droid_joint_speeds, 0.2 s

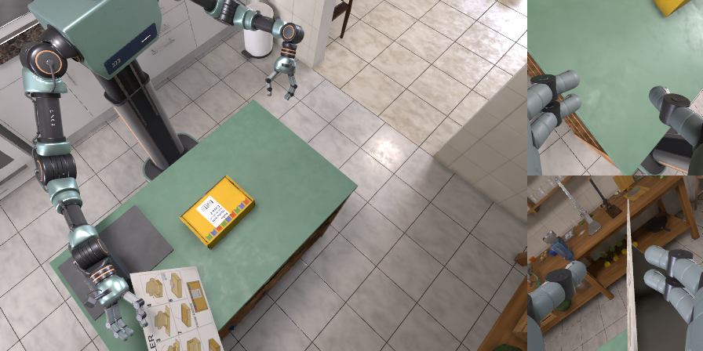R joints 26 41 65 33 -20 125, 723 -623 309, 93 -29 -24, -38 -78 -50, 50, tips 0 -34 146, 12 33 147, -12 33 147. L joints 13 39 87 82 -85 47, 524 313 188, 23 -67 -71, -73 -60 33, 59, tips 0 39 146, 12 -38 146, -12 -38 147. Torso joints 887. Base. Camera 995 -388 1251, -26 32 -91, 80 61 -1

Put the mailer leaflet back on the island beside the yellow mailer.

[0.06, -0.06, -0.10, 0.07, -0.09, -0.11, 0.65, 0.000, 0.025, -0.001, 0.000, -0.030, 0.000, 0.000, -0.025, 0.000, 0.01, 0.00, -0.01, 0.00, 0.00, 0.00, 0.53, 0.000, 0.000, 0.000, 0.000, 0.000, 0.000, 0.000, 0.000, 0.000, 0.000, 0.000, 0.000, 0.00]
